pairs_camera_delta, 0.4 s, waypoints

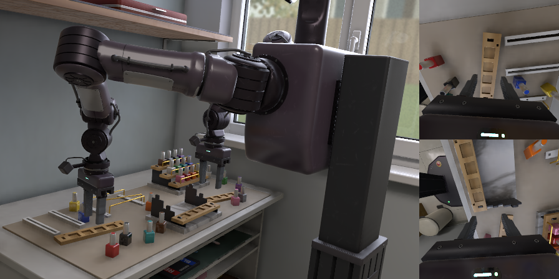R 2 139 1280, -9 98 17, -77 -18 62, 57. L -308 203 1049, -9 98 18, -70 -19 69, 52. Base. Camera 470, 9 -98 -18

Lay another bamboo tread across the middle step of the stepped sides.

R: position x=+42 y=-11 z=+118 rotation rx=-0.6 ry=+7.0 rz=+1.1 | L: position x=+0 y=+0 z=+0 | base forward=+0 left=+0 turn_left=+0.0
